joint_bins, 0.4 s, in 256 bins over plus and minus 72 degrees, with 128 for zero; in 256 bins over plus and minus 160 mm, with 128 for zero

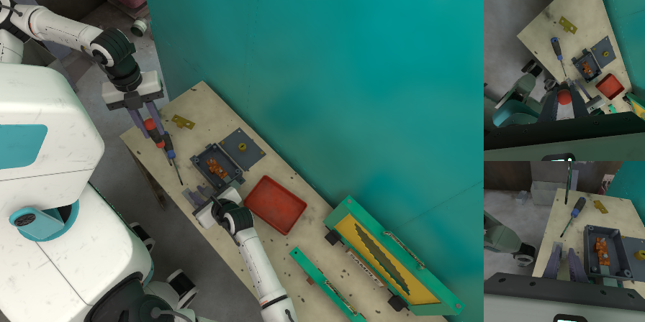R joints 46 50 -76 119 -105 44 -27, 351 -13 23, 5 71 -71, 100 -7 -1, 21. L joints 102 51 -81 123 -69 87 132, 347 125 243, -2 -26 -97, 84 -53 12, 28. Torso joints 341. Base. Camera 158 -332 1049, 33 26 -91, 69 -72 4

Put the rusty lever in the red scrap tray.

129 128 129 130 129 129 130 42 128 128 128 128 128 128 128 0 128 128 128 128
